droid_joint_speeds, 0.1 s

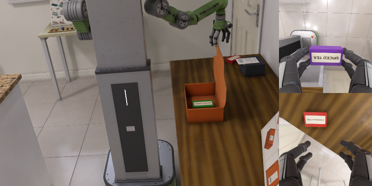R joints 57 -4 46 60 134 129 -52, 316 -563 116, 0 0 -100, -62 79 0, 78, tips 19 -47 146, 18 47 146, -18 47 146, -18 -47 146. L joints -6 -44 66 82 131 133 -42, 365 164 135, 0 0 -100, 100 0 0, 80, tips 19 50 147, 18 -46 147, -18 -46 146, -18 49 146. Torso joints 818. Base. Camera -1572 -227 849, 87 10 -49, 5 -99 -11

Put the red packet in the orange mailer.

[0.16, 0.28, -0.21, -0.20, 0.11, -0.18, 0.04, 0.20, 0.000, -0.045, 0.000, 0.000, 0.047, 0.000, 0.000, 0.047, 0.000, 0.000, -0.047, 0.000, 0.00, 0.00, 0.00, 0.00, 0.00, 0.00, 0.00, 0.48, 0.000, 0.000, 0.000, 0.000, 0.000, 0.000, 0.000, 0.000, 0.000, 0.000, 0.000, 0.000, 0.000, 0.000, 0.000, 0.00]
